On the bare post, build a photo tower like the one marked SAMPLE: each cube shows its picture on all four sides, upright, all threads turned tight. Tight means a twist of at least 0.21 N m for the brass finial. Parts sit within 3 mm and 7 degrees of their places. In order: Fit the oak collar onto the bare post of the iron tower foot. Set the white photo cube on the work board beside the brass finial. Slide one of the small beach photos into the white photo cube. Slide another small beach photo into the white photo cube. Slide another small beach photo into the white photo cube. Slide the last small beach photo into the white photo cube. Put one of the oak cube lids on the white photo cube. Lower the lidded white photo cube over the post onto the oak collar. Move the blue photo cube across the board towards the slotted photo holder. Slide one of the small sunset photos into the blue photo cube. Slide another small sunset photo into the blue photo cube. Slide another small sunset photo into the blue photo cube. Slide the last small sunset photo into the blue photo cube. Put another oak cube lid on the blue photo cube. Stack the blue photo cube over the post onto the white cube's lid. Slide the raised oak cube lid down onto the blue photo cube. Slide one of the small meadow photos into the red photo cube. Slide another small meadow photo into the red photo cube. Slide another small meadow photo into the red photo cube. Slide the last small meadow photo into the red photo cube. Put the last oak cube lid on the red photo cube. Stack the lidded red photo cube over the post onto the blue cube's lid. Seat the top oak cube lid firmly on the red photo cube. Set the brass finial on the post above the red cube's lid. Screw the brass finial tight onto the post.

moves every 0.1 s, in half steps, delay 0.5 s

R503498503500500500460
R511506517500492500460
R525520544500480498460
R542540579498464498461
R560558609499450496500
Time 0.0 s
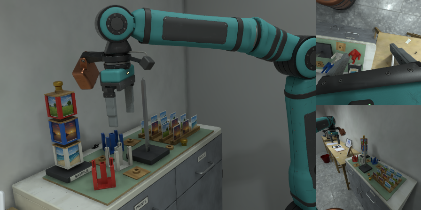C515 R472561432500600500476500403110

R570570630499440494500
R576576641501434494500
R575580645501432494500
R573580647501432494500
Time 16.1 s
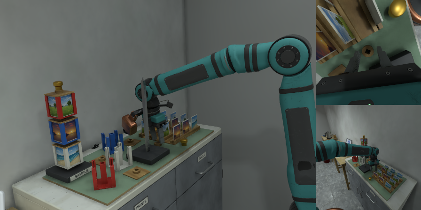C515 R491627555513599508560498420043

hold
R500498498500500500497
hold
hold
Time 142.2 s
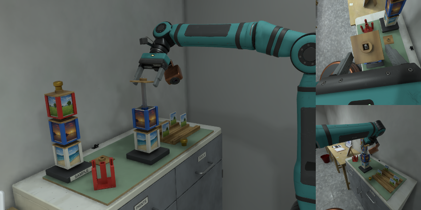C515 R482557528461574445418500558086

R502498498500500500460
R502498498500500500460
R502498498500500500490
R502496498505500497490
R502496498510500492490
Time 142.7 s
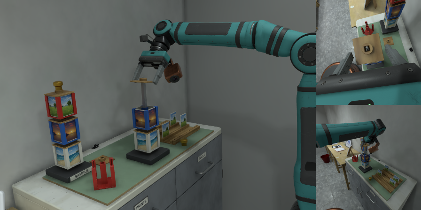C515 R481556528460573445418500558086

R502496498517500487500
R502496498522500484500
R502496498521500486500
hold
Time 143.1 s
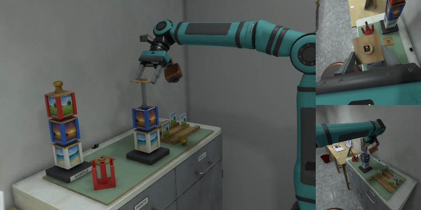C515 R481556528460573444418500558070

hold
hold
hold
hold
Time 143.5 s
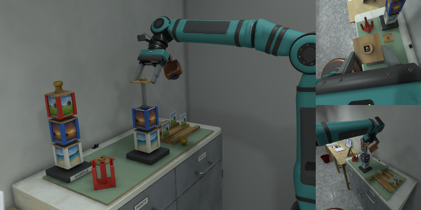C515 R482556528465580451418500558070

R502508498
R502520498
R502538498
R502554498
R502570498500500498500
R502584498
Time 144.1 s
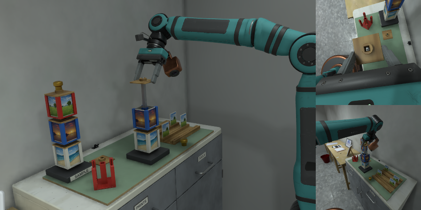C515 R482555528468583455418500558070

R502588498
R502588498
R502572498
R502554498
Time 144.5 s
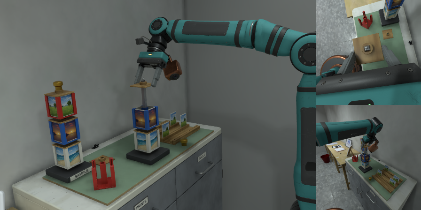C515 R482560528467583455418500558070

R502532498
R502514498502500500516
hold
hold
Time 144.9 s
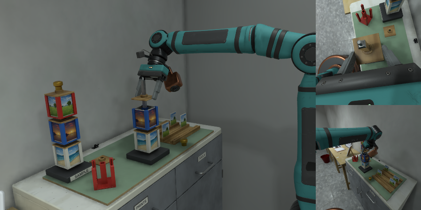C515 R482573528468583454418500558070

R500498498500500500500
hold
hold
R502498498
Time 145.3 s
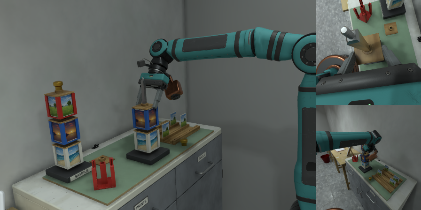C515 R482580528468583455418500558071

hold
hold
hold
R513474515
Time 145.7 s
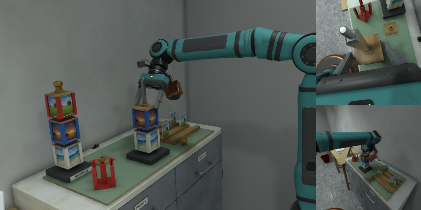C515 R481580528468583455418500558086

R522454533502500498500
R523456562507498495500
R516480587517498489460
R506522616526496483460
R496554640534496477460
R490576653538496473460
R482590660539498472477
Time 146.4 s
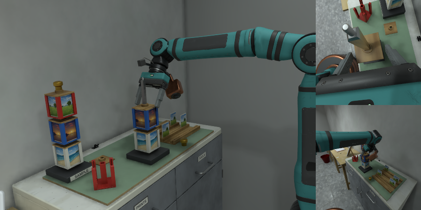C515 R483578530468583455418500558086

R476598660541500472500
R473604656538502473500
R469602645538504475500
R470596629533504478500
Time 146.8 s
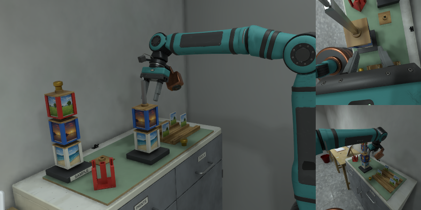C515 R484578545475590463418500557043

R473580605528506482500
R479562577521504486500
R486538546
R493520523
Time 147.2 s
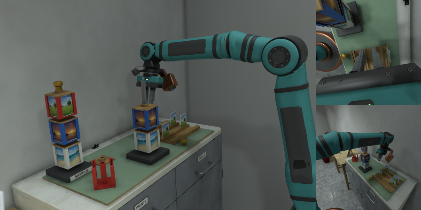C515 R481592569488598482417500556020

hold
hold
hold
hold
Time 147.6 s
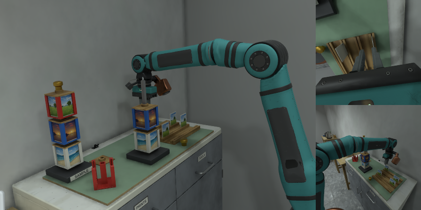C515 R476605586498600497419501558020

hold
hold
R500496498
R499496496
